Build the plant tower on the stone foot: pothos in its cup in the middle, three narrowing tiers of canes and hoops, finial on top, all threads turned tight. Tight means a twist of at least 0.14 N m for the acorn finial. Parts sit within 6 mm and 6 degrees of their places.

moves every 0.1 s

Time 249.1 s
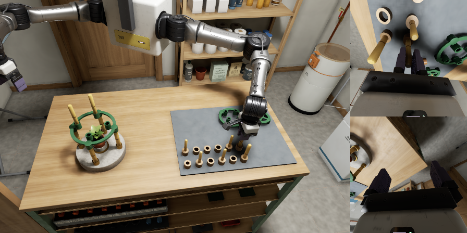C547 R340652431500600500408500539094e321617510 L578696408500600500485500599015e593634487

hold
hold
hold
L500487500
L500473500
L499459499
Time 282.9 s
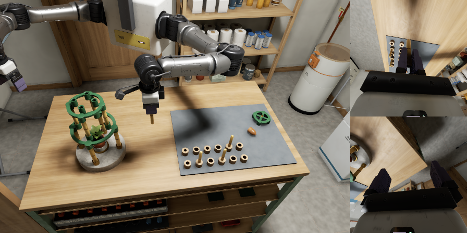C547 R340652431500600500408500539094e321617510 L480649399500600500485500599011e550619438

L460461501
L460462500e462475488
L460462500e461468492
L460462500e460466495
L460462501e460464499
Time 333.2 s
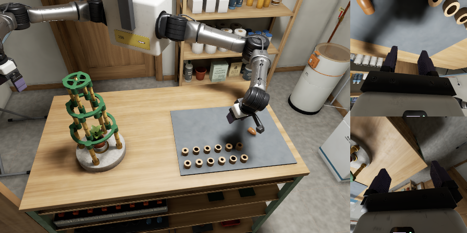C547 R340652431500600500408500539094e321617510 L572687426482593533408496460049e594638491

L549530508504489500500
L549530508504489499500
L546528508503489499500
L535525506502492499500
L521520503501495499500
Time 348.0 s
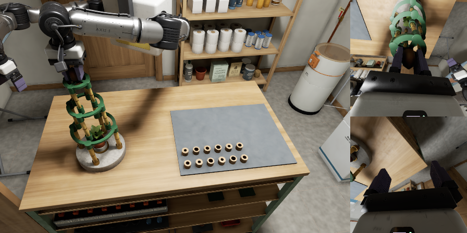C547 R340652431500600500408500539094e321617510 L423615400500600500400500504028e493593434

L500501501500555500500
L500501501501555500500e501498501
L500501500500555499500
L500501499500555499500e500498501
L500501500500555500500
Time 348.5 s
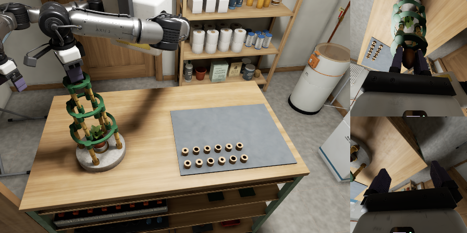C547 R340652431500600500408500539094e321617510 L423615400500600500447500585028e493593434

L500501500500555500500e501499500
L500501500500556500500e501497502
L500501500500555500500
L500501500500555500500
L500501500500555500500e500502499
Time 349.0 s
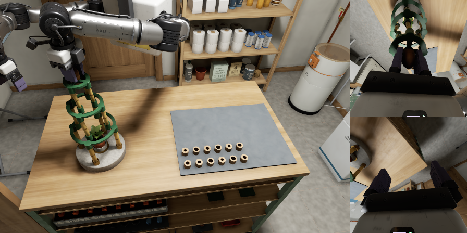C547 R340652431500600500408500539094e321617510 L423615400500600500541500591028e493594433

L500501500500556500500e501495502
L500501500500556500500
L500501501500555500500e500502499
L500501501500555500500
L500501500500555500500e501497501
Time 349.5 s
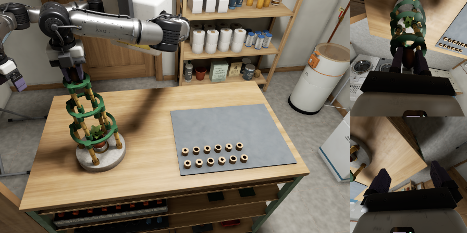C547 R340652431500600500408500539094e321617510 L423615400500600500599500516028e493594433

L500501499500555500500
L500501500500555500500e500500500
L500501501500555500500
L500501500500551500500
L500501500500534500500e500502499
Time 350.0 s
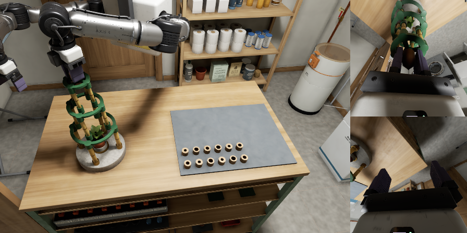C547 R340652431500600500408500539094e321617510 L423615400500600500572500431028e493595433

hold
hold
hold
L500501500500500500510
hold
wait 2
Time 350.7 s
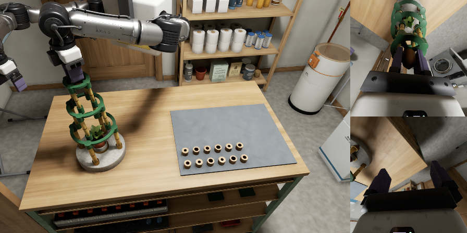C547 R340652431500600500408500539094e321617510 L423615400500600500568499427033e493594433

hold
hold
L501499500500488500500
L501499500500467500500
L500499500500451500500e501494503
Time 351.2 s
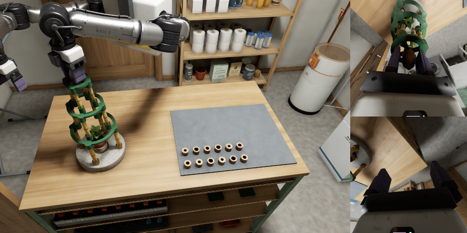C547 R340652431500600500408500539094e321617510 L423615400500600500586500450038e493594433

L500500500500446500500
L500500500500445500500
L500500500500445500500e501495502
L500500500499445500500
L500500500499445500500e501492504
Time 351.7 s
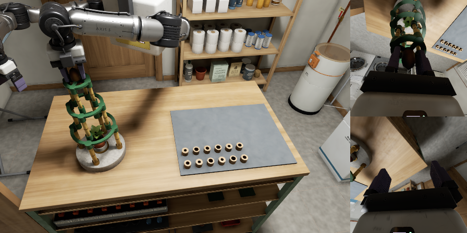C547 R340652431500600500408500539094e321617510 L423615400501600500590500543038e494591434

L500501500500445500500
L500499500500445501500
L500499500500445501500e501492503
L500500500500445500500
L500500500500445500500
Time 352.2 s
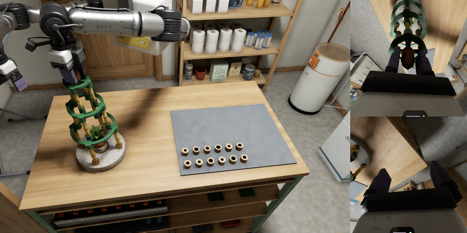C547 R340652431500600500408500539094e321617510 L423615400500600500515500599038e494588436

L500500500500445500500e499492504
L500500500500445500500
L500500500500445500500
L500500500500445500500e499492505
L500500500500445500500
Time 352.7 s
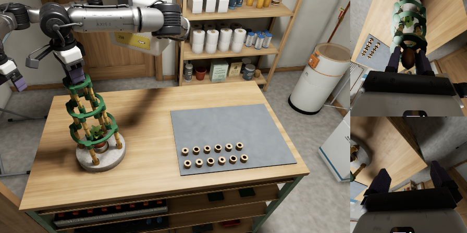C547 R340652431500600500408500539094e321617510 L423615400500600500426500567038e494584438

L500500500500445500500e498490506
L500500500500445500500
L500499500499445500500
L500500500500445500500e498490506
L500500500500445500500
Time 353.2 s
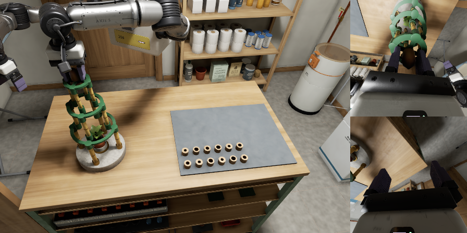C547 R340652431500600500408500539094e321617510 L423615400500600500403501476038e493580441

L500500500500445500500
L500500500499446500500e497491507
L500500500499445500500
L500499500499445501500e499495504
L500500500500445501500
